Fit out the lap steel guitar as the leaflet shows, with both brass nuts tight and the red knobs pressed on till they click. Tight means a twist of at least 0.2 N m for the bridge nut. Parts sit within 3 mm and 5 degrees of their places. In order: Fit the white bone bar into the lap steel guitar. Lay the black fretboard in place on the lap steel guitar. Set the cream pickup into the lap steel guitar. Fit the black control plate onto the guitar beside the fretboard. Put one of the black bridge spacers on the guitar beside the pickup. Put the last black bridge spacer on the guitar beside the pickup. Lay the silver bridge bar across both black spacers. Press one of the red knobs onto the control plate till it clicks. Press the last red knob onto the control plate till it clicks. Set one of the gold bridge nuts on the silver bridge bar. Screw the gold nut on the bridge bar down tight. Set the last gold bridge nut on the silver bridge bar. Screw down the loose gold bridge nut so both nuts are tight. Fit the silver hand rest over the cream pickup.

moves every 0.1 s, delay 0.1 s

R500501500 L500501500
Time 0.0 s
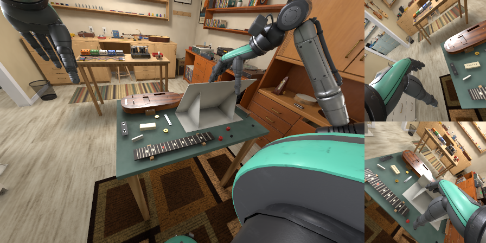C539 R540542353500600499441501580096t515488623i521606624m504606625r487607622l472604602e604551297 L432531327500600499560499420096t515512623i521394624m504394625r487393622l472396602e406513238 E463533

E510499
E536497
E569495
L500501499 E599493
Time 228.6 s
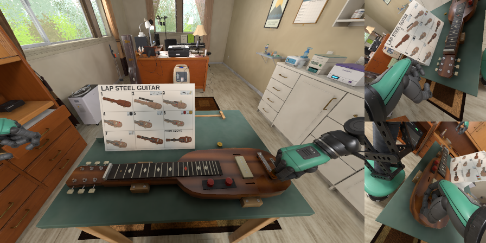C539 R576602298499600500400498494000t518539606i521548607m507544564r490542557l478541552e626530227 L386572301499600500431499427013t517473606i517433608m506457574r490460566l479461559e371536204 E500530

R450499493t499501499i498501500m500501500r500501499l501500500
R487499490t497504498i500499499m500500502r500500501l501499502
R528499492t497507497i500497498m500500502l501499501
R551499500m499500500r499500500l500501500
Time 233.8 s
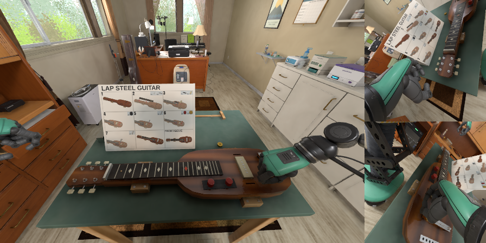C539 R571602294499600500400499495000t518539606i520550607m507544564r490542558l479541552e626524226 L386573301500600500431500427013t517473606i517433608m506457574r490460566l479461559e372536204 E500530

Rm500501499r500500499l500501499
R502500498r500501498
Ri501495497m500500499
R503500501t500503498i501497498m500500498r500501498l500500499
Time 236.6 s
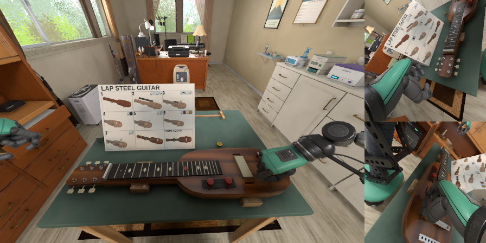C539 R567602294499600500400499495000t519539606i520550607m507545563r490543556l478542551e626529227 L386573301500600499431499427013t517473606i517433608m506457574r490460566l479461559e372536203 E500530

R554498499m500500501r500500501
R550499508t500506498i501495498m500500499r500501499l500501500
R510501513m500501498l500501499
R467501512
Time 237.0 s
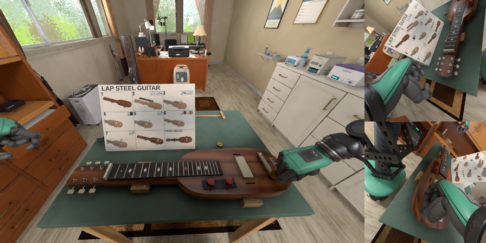C539 R579602297498600500400498495000t518540606i521549607m507545563r490543556l478542551e625525226 L385572301499600500431499427013t517473606i517433608m506457574r490460566l479461559e371536204 E500530

R446500501t500503498i499497498m500501498r499501498l500500499
R450498493t500501499i499501500m500500501r499500500l500499500
R486498490t497505497i500500499m500499503r500499502l501499502
R524499491t497507496i500497498m500499502r500499502l501500501
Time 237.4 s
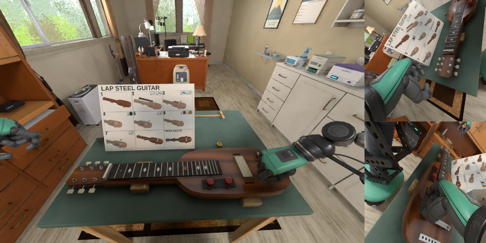C539 R569602294499600500400499495000t519539606i520550607m507545565r490542557l478541552e626529227 L386573301500600500431500427013t517473606i517433608m506457574r490460566l479461559e372536204 E500530

R529499494t499506497i500495497r500500501
Rm500500498r500501499
R502500498l500500499
R500500500r500500499
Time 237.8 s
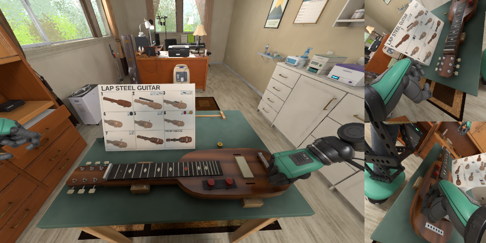C539 R574602293499600500400499495000t518539606i519550607m507545563r490543557l479542552e625521226 L386572301500600500431500427013t517473606i517433608m506457574r490460566l479461559e371536204 E500530

R500499500t500505497i501496497r500500499
R500493500t500498500i500504500m500500502r500499501l500500501
R499486501t498486502i498518502m500499504r500498504l500499503
R496481505t498478501i497527501m499499509r500499506l500499505
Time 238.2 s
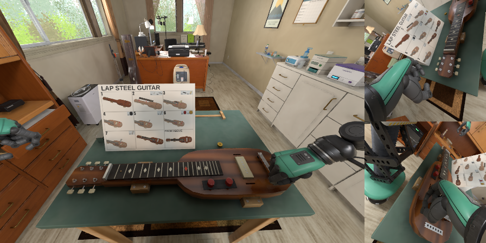C539 R574598293499600500400499495005t517532607i518561608m507544566r490541559l478541553e624520225 L386572301500600500431500427013t517473606i517433608m506457574r490460566l479461559e372536204 E500530

R493480510t497480501m499501507r500499505l500499504
R491486514t499488500i498512499m500500506r500500502e503516508
R490493516500499500500t500496500m500500503r500500502l500500502
R491496515i499500500m500499502r500500502
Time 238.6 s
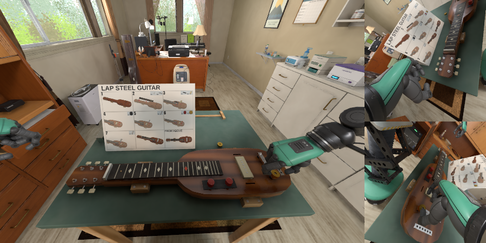C539 R570593299499600500400499494030t516516607i516578608m506544574r490541563l478540557e626527228 L386572301500600500431499427013t517473606i517433608m506457574r490460566l479461559e372536204 E500530

R492497515500500501500l501500502e499579511
R489499522500501501500i500499500r500500502e488587522
R483502532
R477503538r500499501l500499501
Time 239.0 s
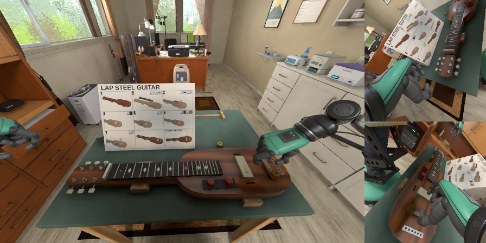C539 R566592308498600500400498495029t516516607i516577608m506543574r490541565l479540559e621559238 L386572301499600500431500427013t517473606i517433608m506457574r490460566l479461559e371536204 E500530

R474504543500500499500r500499501
R473505545
R473505546
R473507546
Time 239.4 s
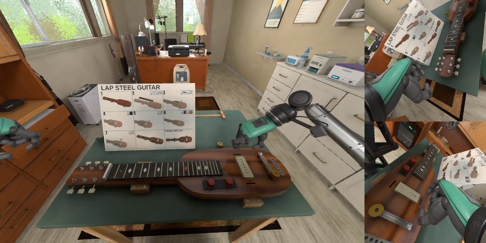C539 R553595329499600499400499495029t516516607i516577608m506543574r490540566l478539559e608570258 L386572301500600500432499427013t517473606i517433608m506457574r490460566l479461559e372536204 E500530

R474510545
R477516541
R483525532
R489530521
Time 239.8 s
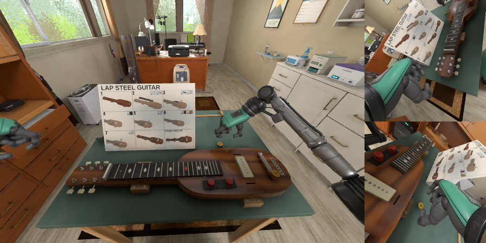C539 R544601344499600499400499495029t516516607i516577608m506543574r490540566l478539559e594571272 L386572301500600500431499427013t517473606i517433608m506457574r490460566l479461559e372536204 E500530

R495529511
R499525504
R501518501
R501511500
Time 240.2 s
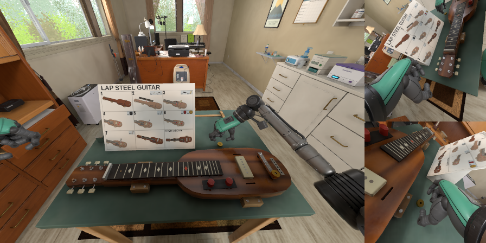C539 R543612347499600500400499495029t516516607i516577608m506543574r490540566l478539559e591574273 L386572301500600500431499427013t517473606i517433608m506457574r490460566l479461559e372536204 E500530

hold
R500501500
hold
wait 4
R500503500501500500500t501504499i501495500
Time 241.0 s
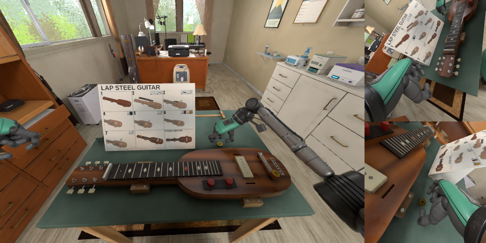C539 R543613347499600500400499495029t516516607i516577608m506543574r490540566l478539559e591575273 L386572301500600500431500427013t517473606i517433608m506457574r490460566l479461559e372536204 E500530

R500507500
R499510499t501505499i501495500
R499511499t500504500i500495500
R500509500i500495500
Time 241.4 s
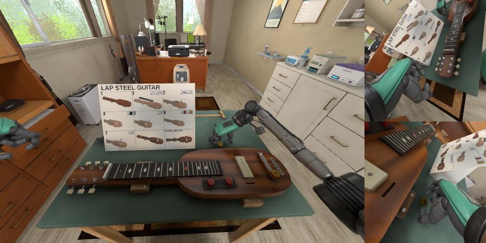C539 R543617347499600501400499495021t517521606i517571608m506543574r490540566l478539559e591576272 L386572301500600500431500427013t517473606i517433608m506457574r490460566l479461559e372536204 E500530

R500506500t500502500i500495500
Ri500495500
Rt501503500i501495500
R500500500t501504500i501495500
